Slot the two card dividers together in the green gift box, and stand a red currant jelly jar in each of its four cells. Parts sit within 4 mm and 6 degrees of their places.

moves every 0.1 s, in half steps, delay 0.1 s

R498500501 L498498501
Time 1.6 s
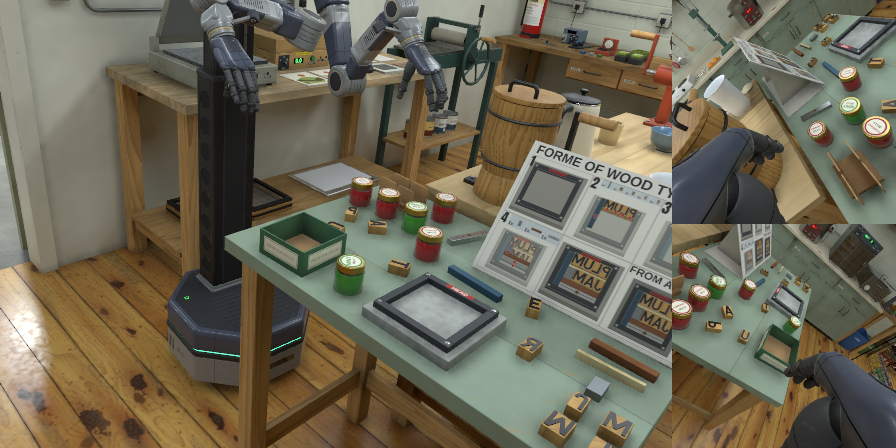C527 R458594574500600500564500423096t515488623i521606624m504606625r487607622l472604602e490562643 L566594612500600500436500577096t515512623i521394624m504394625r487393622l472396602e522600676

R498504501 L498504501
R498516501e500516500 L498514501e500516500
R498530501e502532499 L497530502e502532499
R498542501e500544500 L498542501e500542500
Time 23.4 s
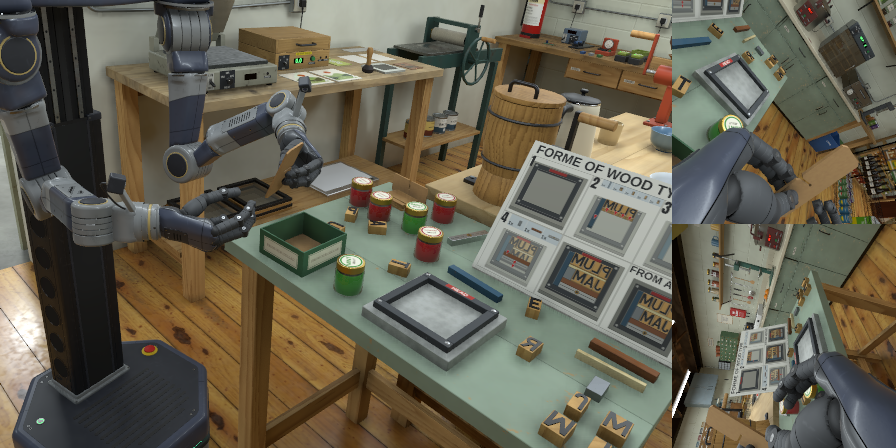C527 R474609471570472566571538441024t515527624i523566625m506566625r490540566l479539560e372633514 L490605494459510410414464535000t515461624i523447625m507448625r490458556l478459551e427634573

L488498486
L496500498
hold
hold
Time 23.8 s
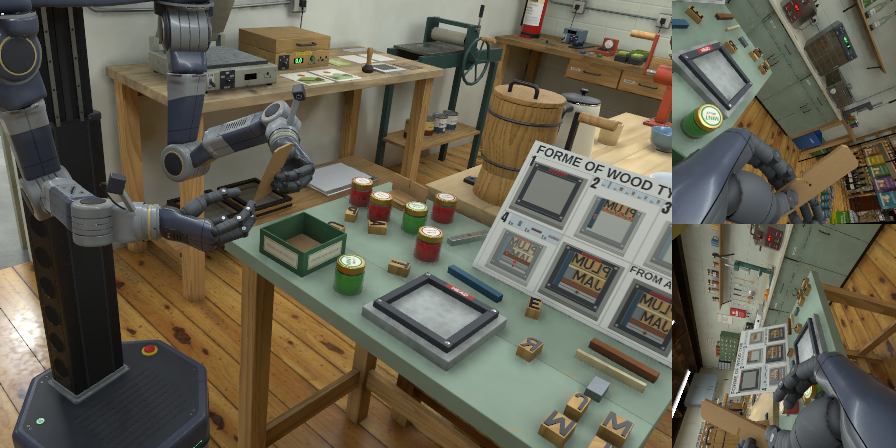C527 R474609471570472566571538441024t515527624i523566625m506566625r490540566l479539560e372633514 L486604489456504410415466540000t515461624i523447625m507448625r490458556l478459551e426635575

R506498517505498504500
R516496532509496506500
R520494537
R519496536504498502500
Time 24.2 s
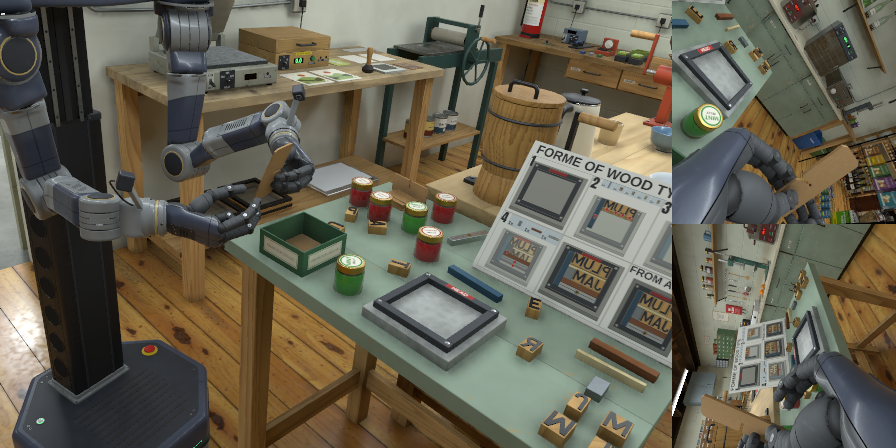C527 R476608475570471566571542443024t515527624i523566625m506566625r490540566l479539560e372633514 L486604489456504410415466540000t515461624i523447625m507448625r490458556l478459551e426635575

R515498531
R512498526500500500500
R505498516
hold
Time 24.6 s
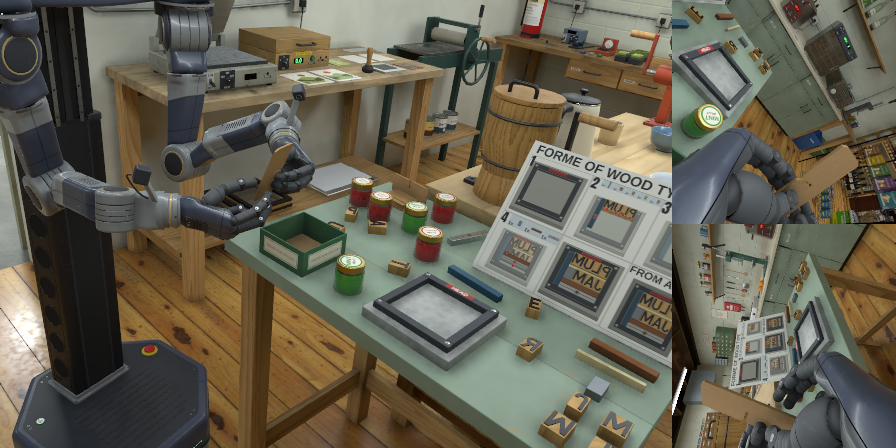C527 R480608481569471566571543444024t515527624i523566625m506566625r490540566l479539560e372632517 L487604489456504410415466540000t515461624i523447625m507448625r490458556l478459551e426635575

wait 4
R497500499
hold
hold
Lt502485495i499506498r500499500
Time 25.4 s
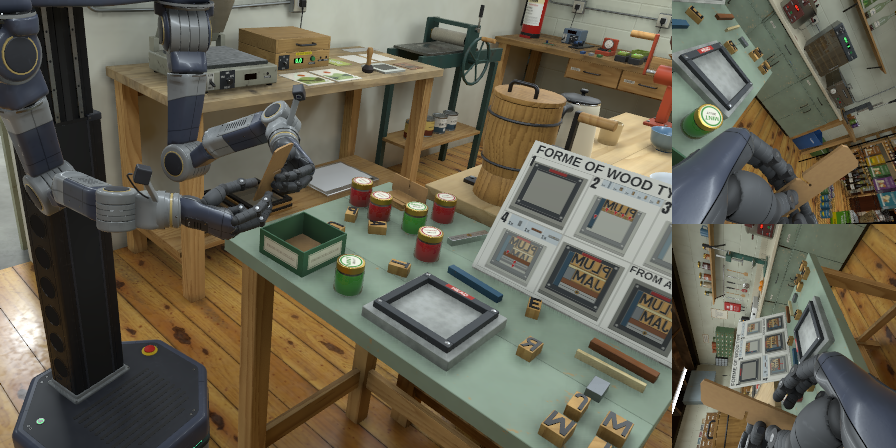C527 R480608481569471566571543444024t515527624i523566625m506566625r490540566l479539560e372632518 L487604489456504410415466540000t515461624i523447625m507448625r490458556l478459551e426635575

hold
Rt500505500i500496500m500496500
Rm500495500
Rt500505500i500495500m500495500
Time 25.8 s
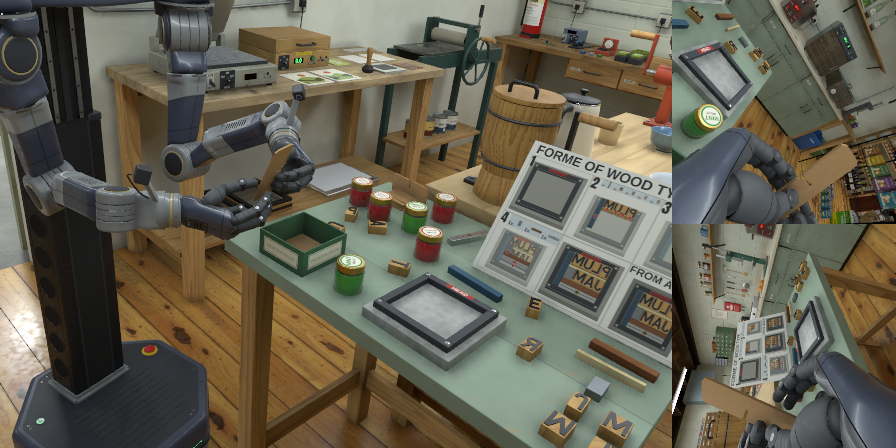C527 R480608481569471566571543444020t515529624i523564625m506565626r490540566l479539560e372632518 L487604489456504410415466540000t516460624i524446626m507448625r490457556l478459551e426635575

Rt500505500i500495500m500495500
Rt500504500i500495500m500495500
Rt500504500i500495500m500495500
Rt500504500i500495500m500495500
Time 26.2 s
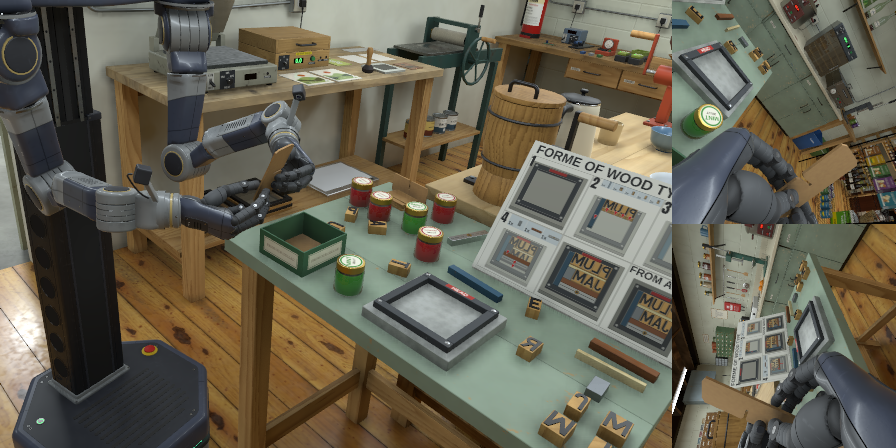C527 R480608481569471566571543444009t515535624i523558625m506558626r490540566l479539560e372632518 L487604489456504410415466540000t516460624i524446626m507448625r490457556l478459551e426635575

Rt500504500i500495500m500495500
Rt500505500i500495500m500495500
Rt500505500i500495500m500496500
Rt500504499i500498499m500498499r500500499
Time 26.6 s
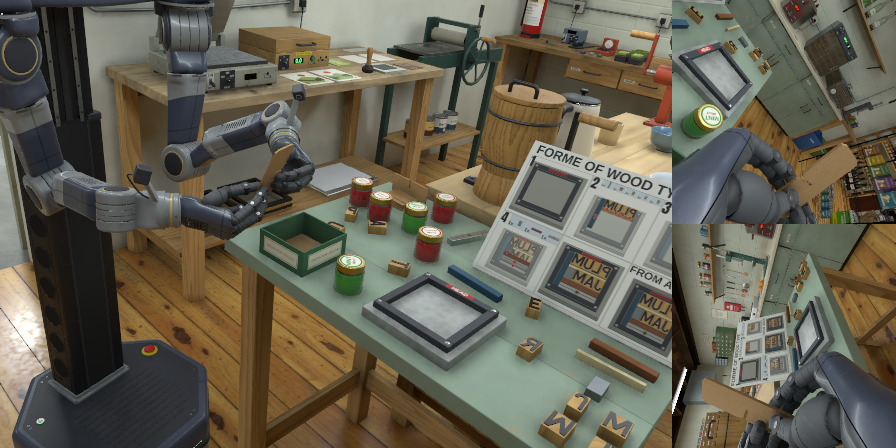C527 R480608481570471566571543444001t515538625i524554626m506553626r490540566l479539560e372632518 L487604489456504410415466540000t516460624i524446626m507448625r490457556l478459551e426635575

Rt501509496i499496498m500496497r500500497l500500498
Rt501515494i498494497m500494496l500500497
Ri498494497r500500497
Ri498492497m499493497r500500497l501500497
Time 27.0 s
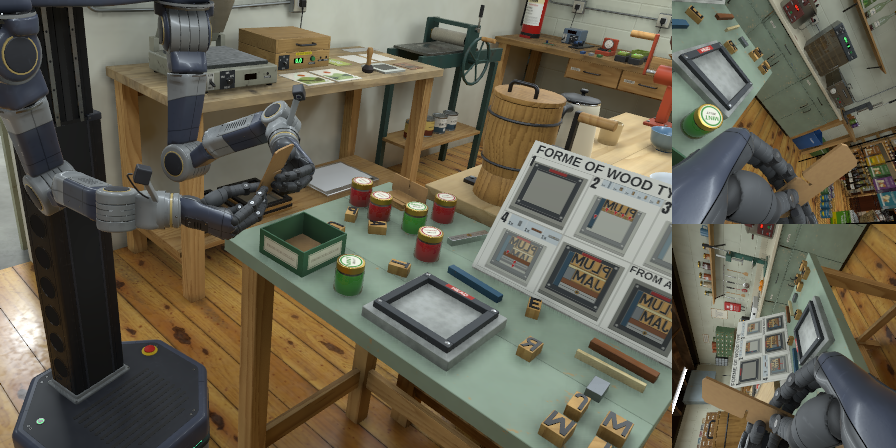C527 R480608481569471566571543444000t515539624i524553626m507553625r490540564l479539557e372632518 L487604489456504410415466540000t516460624i524446626m507448625r490457556l478459551e426635575

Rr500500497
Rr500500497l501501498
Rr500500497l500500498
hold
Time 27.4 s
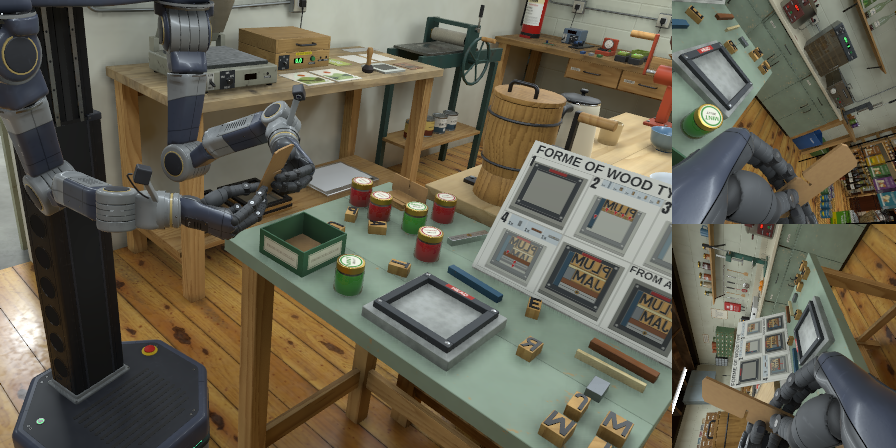C527 R480608481569471566571543444000t515539624i524553625m506552625r490540560l479539555e372632518 L487604489456504410415466540000t516460624i524446626m507448625r490457556l478459551e426635575

Rt502514495r500501497l500500498 Lt501489496i499506498m499505498
Lt500496499i500502499m500502499
Lt500501500i500499500m500499500
Rr499501499l500501499 Lt500502500i500498500m500498500
Lt500503500i500497500m500497500
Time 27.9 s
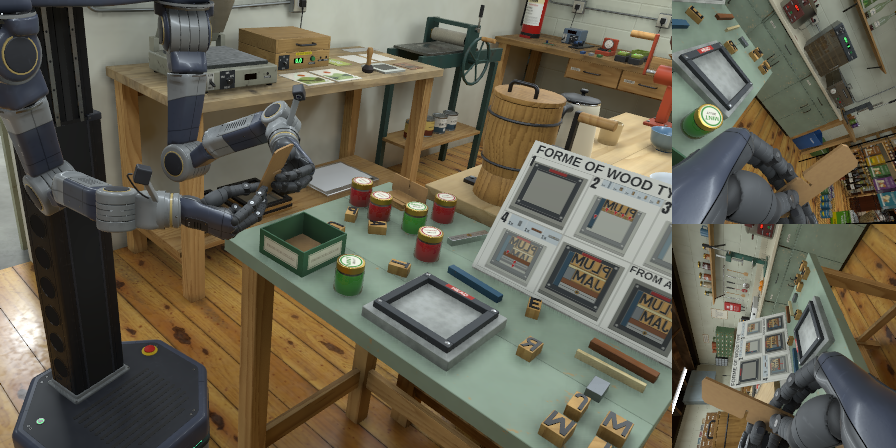C527 R480608481569471566571543444000t515539624i524553625m506552625r490541557l479540552e372632518 L487604489456504410415466540001t516462625i524445626m507447626r490457556l478459551e426635575

Lt500504500i500496500m500496500
Rr500501499l500501499 Lt500511500i499489500m500488500r500502503l500500503
Lt500509500r500501503l500501503
Li500493500r500502506l501502506
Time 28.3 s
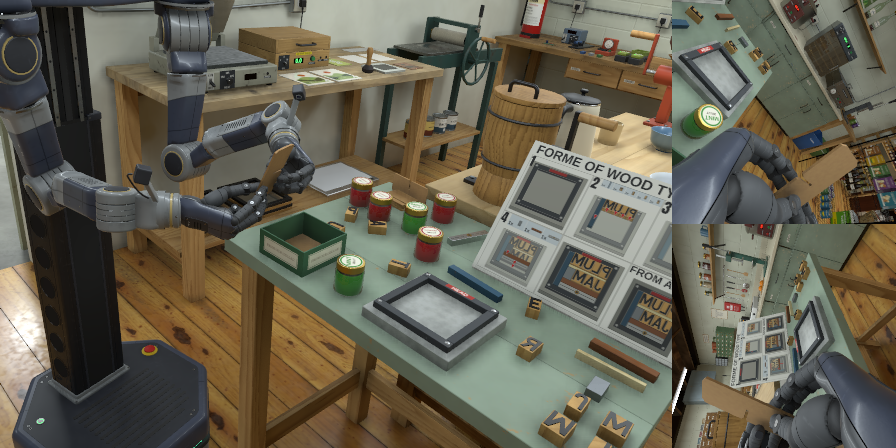C527 R480608481569471566571543444000t515539624i524553625m506552625r490542556l478541551e372632518 L487604489456504410415466540015t516469625i524438626m507439626r490458557l478459552e426635575

Lt499502500r500501504l500501504
Ll500500503
Lr500500502l500500502
Lr500500502
Lr500500502
L501498504r500500502l501500501
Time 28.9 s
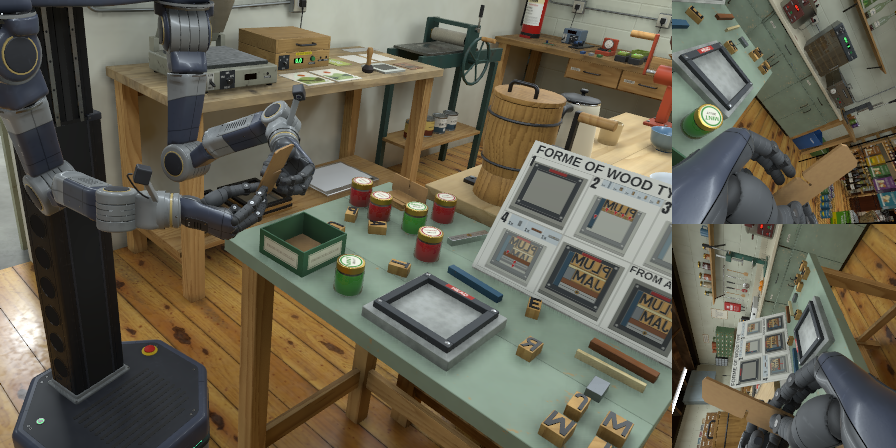C527 R480608481569471566571543444000t515539624i524553625m506552625r490542556l478541551e372632518 L487604489456504410415466540024t515473625i524434626m507434626r490459563l478460558e426635575

L508498516r500500502
L516498528l500500501
Re481506479 L513500523r500501501
Re467512460
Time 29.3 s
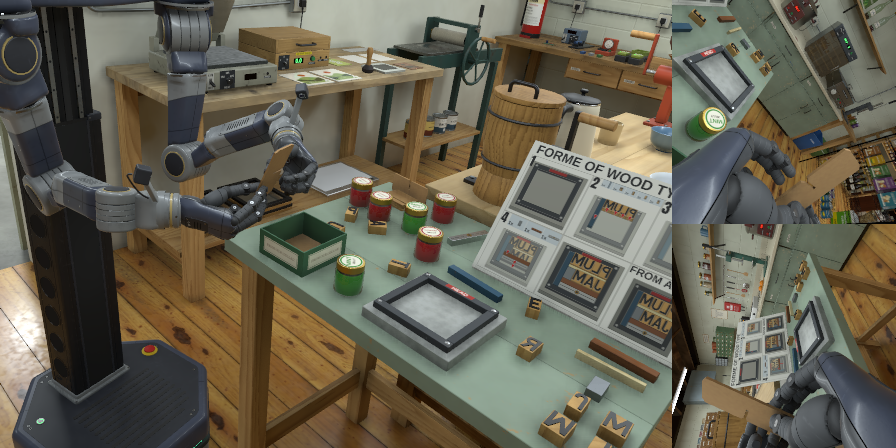C527 R480608481569471566571543444000t515539624i524553625m506552625r490542556l478541551e372632518 L489604492456504410415466540024t515473625i524434626m507434626r490459565l479460559e426635575

Re467510457
Re474508464
Re480504470 L498498501
Re485504477
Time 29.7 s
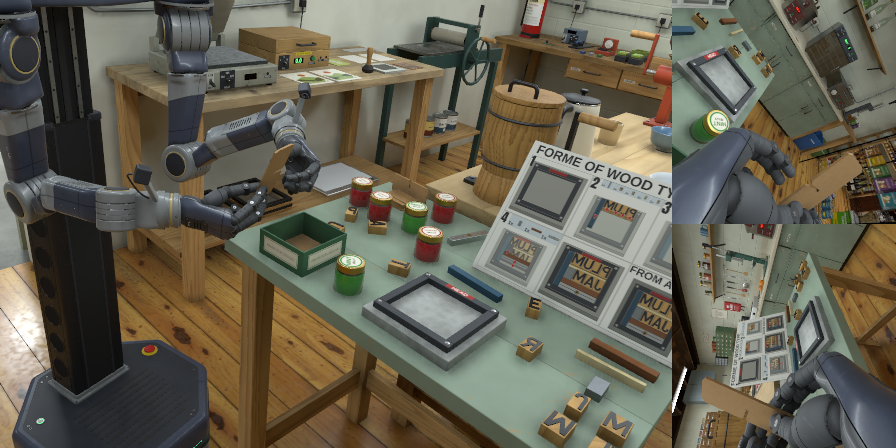C527 R480608481569471566571543444000t515539624i524553625m506552625r490542556l478541551e366634510 L489604493456504410415466540024t515473625i524434626m507434626r490460566l478461559e426635575

Re488502482
hold
Re493500486
hold
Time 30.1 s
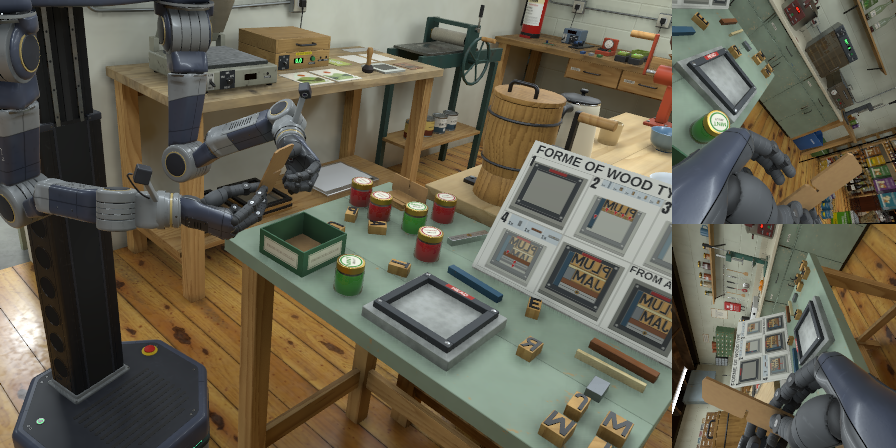C527 R480608481569471566571543444000t515539624i524553625m506552625r490542556l478541551e363635506 L489604493456504410415466540024t515473625i524434626m507434626r490460566l478461559e426635575

Re494502487
L501500504
R491498489497498499500 L514500525504498499500
R485500474493496497500 L528504551509494499500
